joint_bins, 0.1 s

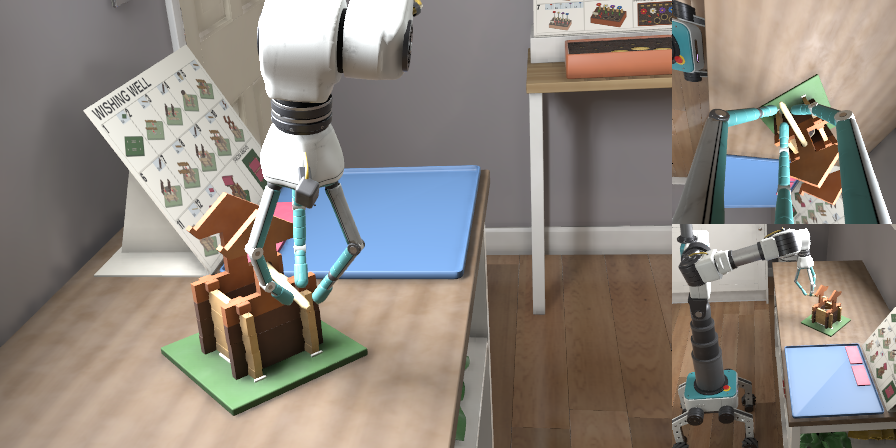R joints 112 8 -111 102 97 -77 105, 559 66 933, 14 -15 -98, 95 -24 17, 24, tips 0 -19 199, 16 10 199, -16 9 199. Torso joints 330. Base. Camera 315 948 1383, 20 -90 -38, -98 -18 -10

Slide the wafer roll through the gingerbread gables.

129 126 127 130 125 128 140 35 128 128 128 128 128 128 128 128 128 128 128 128 128
